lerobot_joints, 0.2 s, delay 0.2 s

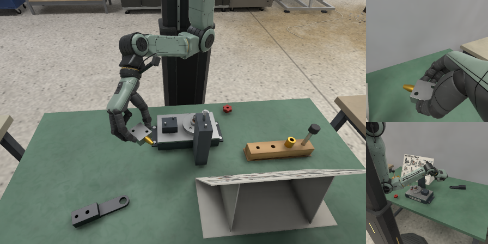R joints 51 -11 121 26 -71 11, 447 -240 186, 41 32 -86, 63 -78 0, 44, tips 19 24 149, 30 87 150, 8 87 149, -13 51 67. Torso joints 831. Base. Camera 875 -175 677, -67 11 -73, 15 99 2
{"j1.pos": 51.1, "j2.pos": -10.9, "j3.pos": 121.4, "j4.pos": 25.8, "j5.pos": -70.8, "j6.pos": 11.1, "grip.pos": 38, "thumb_x.pos": 19.2, "thumb_y.pos": 24.1, "thumb_z.pos": 148.6, "index_x.pos": 30.3, "index_y.pos": 87.2, "index_z.pos": 150.0, "middle_x.pos": 7.9, "middle_y.pos": 87.3, "middle_z.pos": 149.2, "ring_x.pos": -13.4, "ring_y.pos": 51.4, "ring_z.pos": 67.3, "t1.pos": 830.8, "forward.pos": 0.0, "left.pos": 0.0, "turn_left.pos": 0.0}

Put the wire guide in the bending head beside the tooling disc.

{"j1.pos": 59.6, "j2.pos": -11.5, "j3.pos": 120.7, "j4.pos": 40.1, "j5.pos": -83.9, "j6.pos": -10.9, "grip.pos": 25, "thumb_x.pos": 23.0, "thumb_y.pos": 52.3, "thumb_z.pos": 141.5, "index_x.pos": 28.9, "index_y.pos": 72.8, "index_z.pos": 146.7, "middle_x.pos": 7.5, "middle_y.pos": 74.0, "middle_z.pos": 145.2, "ring_x.pos": -13.4, "ring_y.pos": 50.6, "ring_z.pos": 67.8, "t1.pos": 831.0, "forward.pos": 0.0, "left.pos": 0.0, "turn_left.pos": 0.0}
